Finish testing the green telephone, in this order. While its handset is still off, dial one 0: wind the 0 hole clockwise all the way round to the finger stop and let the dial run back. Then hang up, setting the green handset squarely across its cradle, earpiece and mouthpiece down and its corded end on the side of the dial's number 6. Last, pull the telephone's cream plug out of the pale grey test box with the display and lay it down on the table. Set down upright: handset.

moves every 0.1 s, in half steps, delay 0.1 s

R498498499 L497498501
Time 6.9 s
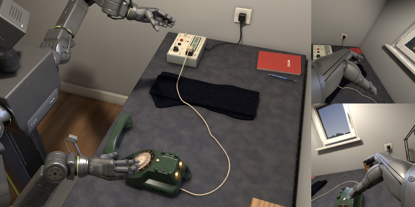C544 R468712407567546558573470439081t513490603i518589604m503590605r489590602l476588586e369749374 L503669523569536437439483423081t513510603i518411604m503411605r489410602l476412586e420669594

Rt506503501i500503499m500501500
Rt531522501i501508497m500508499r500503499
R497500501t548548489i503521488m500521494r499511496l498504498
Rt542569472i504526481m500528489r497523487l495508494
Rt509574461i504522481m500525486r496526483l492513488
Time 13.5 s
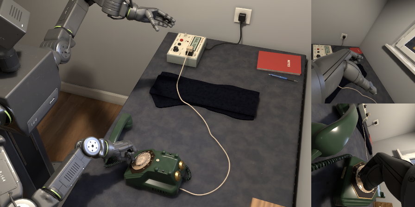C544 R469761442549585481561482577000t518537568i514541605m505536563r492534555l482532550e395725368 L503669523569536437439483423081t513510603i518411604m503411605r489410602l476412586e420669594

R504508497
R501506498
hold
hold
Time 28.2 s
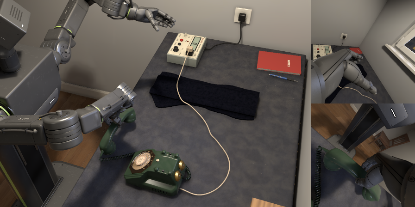C544 R451747475520598505412516545026t514519604i518557605m504557605r489556602l477573592e428675406 L503669523569536437439483423081t513510603i518411604m503411605r489410602l476412586e420668594

hold
hold
hold
hold
Le484476496
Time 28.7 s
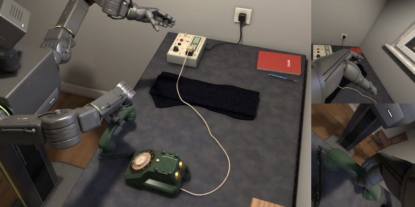C544 R451746476520598505412515546026t514519604i518557605m504557605r489556602l477573592e428675406 L503669523569536437439483423081t513510603i518411604m503411605r489410602l476412586e420668594

Le466450488
Rt501535485 Le450426479
Le441416470
R496496498500502500500 Lt500498501i500502501m500502500r500502500l500501501e441414463
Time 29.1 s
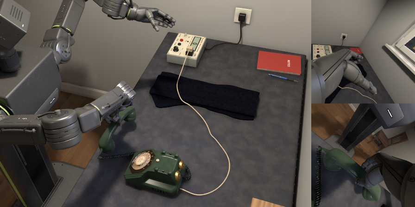C544 R451746476520598505412515545026t513519604i518557605m504557605r489557602l477573592e428675406 L503669523569536437439483423081t513510603i518411604m503411605r489410602l476412586e416662593

R499488497500516500500e498506487 L499508511506504501500t500493501i500507501m500508500r500508500l500506503e455442473
R503478495500530500500e493504476 L505518521515508501500t500489501i500512501m500512500r500512500l500509504e471476491
R506470494500544500500e490508465 L510528533521512503500t500487500i500512500m500512500r500512500
R507468492500550500500e487502466 L513536539526514503500t500495501i500501500m500501500r500505500l500504502
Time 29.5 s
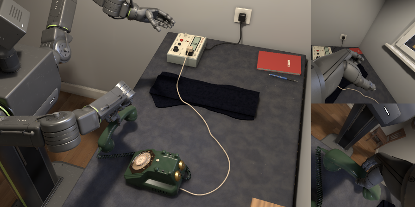C544 R452744475520598503419515556026t513519604i518557605m504557605r489557602l477573592e427676403 L504672526566540437436487424064t513499605i518423606m503422605r490422602l476420590e407652589

R507466492500552500500e485490469 L514538542528516504500t501475498i500511500m500506499r500505500l501505502
R507466492499552502500e482478474 L514540542530516503500t500497500i500504500m500504500
R508464489499550502500e481468481 L514538542530516503500t501482498i500510500m500506500l500503501
R511466488501550503500e481466485 L515540540530516503500t499509500i500498500m500502501
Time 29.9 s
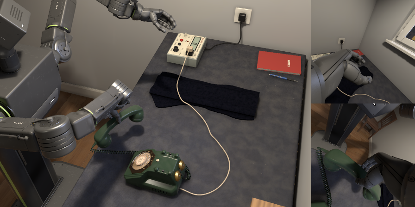C544 R453739474520598496438515577026t513519604i518557605m504557605r489557602l477573592e424673398 L507678533560552439429497429045t513486605i518430606m503427605r490426602l477425591e406655591

R515468485502550501500e479466484 L515540540529516505500
R517470482500552500500e478464486 L515540540529516505500
R520472479500552500500 L512540541529516505500
R521474478499552502500e482480483 L512540541529518502500
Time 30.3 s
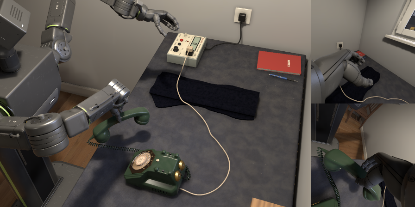C544 R456734471517598491463515592026t513519604i518557605m504557605r489557602l477573592e420667395 L509686540553563443423507436053t512493605i518428606m503428606r490426602l477425592e405655591

R523476478501550503500 L514540542529518502500
R525476475502550501500 L515540540530516503500
R528478474502550501500 L515540540530516503500
R530480471502550501500 L515540540530516503500
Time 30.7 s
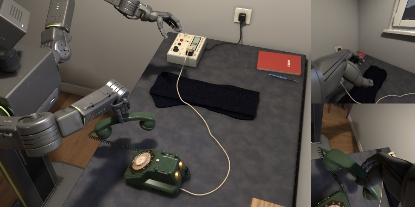C544 R461731467513598487490514598026t513519604i518557605m504557605r489557602l477573592e417664393 L512693547546573449417515446053t512494605i518428606m503428606r490427602l477425592e405654590

R532480470502552501500 L512540541530516503500
R536482467500552500500e482466504 L514540542529516505500
R537482466500550500500e482464508 L515540540529516505500
R537484466500550500500e484464512 L515538540528516504500
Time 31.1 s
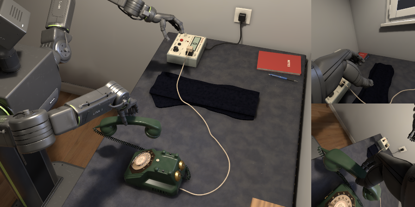C544 R467728462508598485518514597026t513519604i518557605m504557605r489557602l477573592e414659393 L515700554540581458412521457053t512494605i518428606m503428606r490427602l477425592e408652588

R537486466500550500500e485466515 L515538540529516502500
R537486466500550500500e489468517 L513540539529516502500
R537486466500550500500e490472518 L513540539530518503500e533484477
R538486464502552501500e494482511 L513540539530518503500e539474467
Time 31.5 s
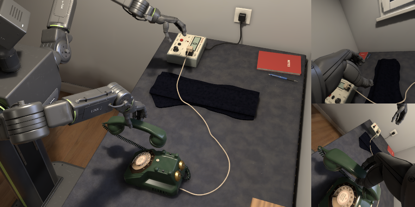C544 R472727457504599483542514590026t513519604i518557605m504557605r489557602l477573592e413655394 L517706560536587466409525468053t512494605i518428606m503428606r490427602l477425592e411650587

R536490463502552501500e495490509 L513540539530518503500e543470460
R539492462503552499500e500498504 L513540539530516503500e544476460
R538494464501550498500e504504502 L513540539530516503500e547484464
R538494464501550498500e507510499 L515542540530516503500
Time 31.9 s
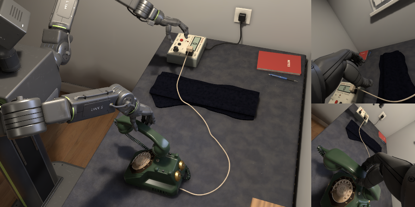C544 R479726451498599484566513574026t513519604i518557605m504557605r489557602l477573592e411653396 L519714566531593478406527482053t512494605i518428606m503428606r490427602l477425592e417646581

R538494464501550498500e511516497 L513542539528516504500
R538496464501550498500t501535485i499479492m500488495r501493498e512520495 L515542540528516504500
R538496464501550498500e515524494 L513540539529516502500
R539498462501552498500e516522500 L513540539530516503500
